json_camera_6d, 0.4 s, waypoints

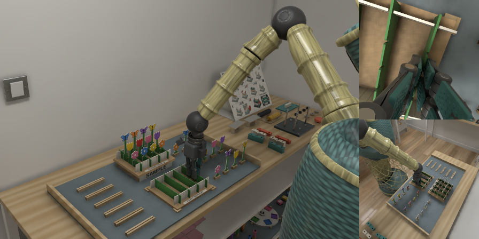R 56 220 1378, -5 91 42, 70 -27 66, 7. Base. Camera 833, 5 -91 -42
{"arm": {"position": [0.056, 0.220, 1.378], "rotation": [-0.711, -0.326, 0.623, 0.701, -0.266, 0.662], "gripper": 0.007}, "base": [0.000, 0.000, 0.000]}

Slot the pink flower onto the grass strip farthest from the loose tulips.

{"arm": {"position": [0.056, 0.221, 1.378], "rotation": [-0.712, -0.324, 0.623, 0.701, -0.266, 0.662], "gripper": 0.014}, "base": [0.000, 0.000, 0.000]}
